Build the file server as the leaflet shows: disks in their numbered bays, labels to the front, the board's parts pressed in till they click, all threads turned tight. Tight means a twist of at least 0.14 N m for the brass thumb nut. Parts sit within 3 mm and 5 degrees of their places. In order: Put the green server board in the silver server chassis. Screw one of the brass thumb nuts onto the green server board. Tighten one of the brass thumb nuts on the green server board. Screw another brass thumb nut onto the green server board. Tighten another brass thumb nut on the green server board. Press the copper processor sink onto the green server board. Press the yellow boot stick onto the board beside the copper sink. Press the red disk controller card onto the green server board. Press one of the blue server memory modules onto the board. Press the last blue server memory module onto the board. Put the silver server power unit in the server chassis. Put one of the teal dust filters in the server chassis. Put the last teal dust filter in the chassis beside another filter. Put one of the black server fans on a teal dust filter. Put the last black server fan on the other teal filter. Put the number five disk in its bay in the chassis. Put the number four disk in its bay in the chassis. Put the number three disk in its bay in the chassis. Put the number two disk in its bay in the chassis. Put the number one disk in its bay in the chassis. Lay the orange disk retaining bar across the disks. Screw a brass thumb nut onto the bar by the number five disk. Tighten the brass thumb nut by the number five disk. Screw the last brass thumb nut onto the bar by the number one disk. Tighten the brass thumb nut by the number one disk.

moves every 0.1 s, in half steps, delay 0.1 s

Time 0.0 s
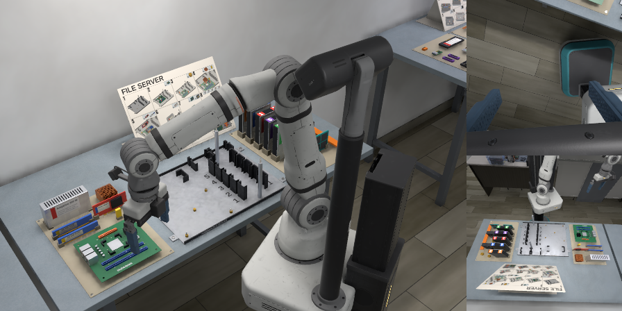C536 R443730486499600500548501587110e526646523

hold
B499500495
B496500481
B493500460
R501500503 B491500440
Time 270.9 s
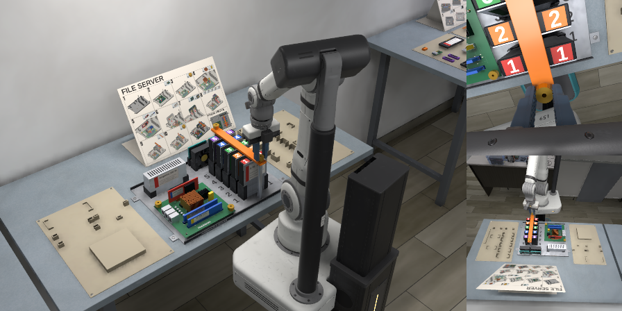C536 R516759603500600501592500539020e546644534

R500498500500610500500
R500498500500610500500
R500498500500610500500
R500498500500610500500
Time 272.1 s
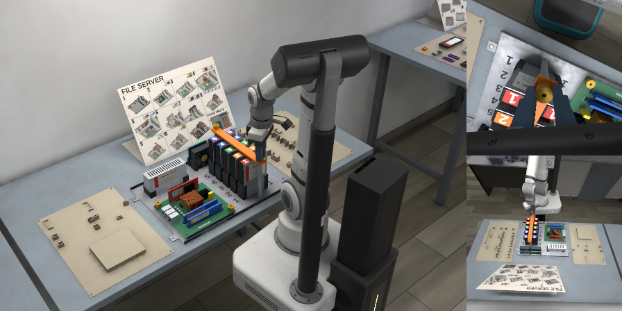C536 R516759603500600501453501412020e546644534

R500498500500564500500
R500498500500524500500
hold
hold
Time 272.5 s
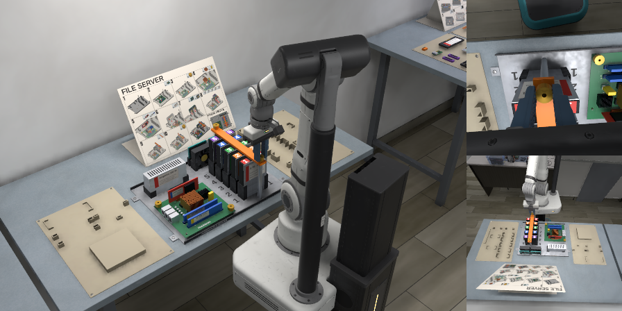C536 R516759603500600501423500436020e546644534

R500498500500454500508
R500498500500408500500
R500498500500390500500
R500500500500388500500
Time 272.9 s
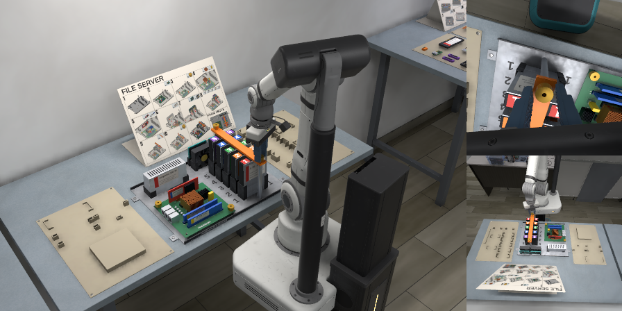C536 R516758603500600501457501410028e546644534

R500500500500388500500
R500500500500390500500
R500500500500390500500
R500500500500388500500
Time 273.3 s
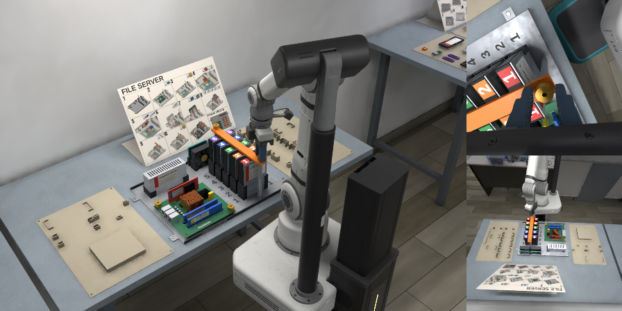C536 R516758603500600501537501407028e546644534

R500500500498388499500
R500498500498388499500
R500500500500388500500
R500500500500390500500
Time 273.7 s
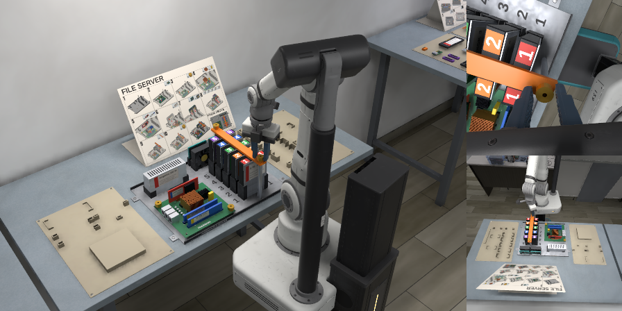C536 R516758603500600501593500464028e546644534

R500500500500390500500
R500500500500388500500
R500500500500388500500
R500498500500388500500
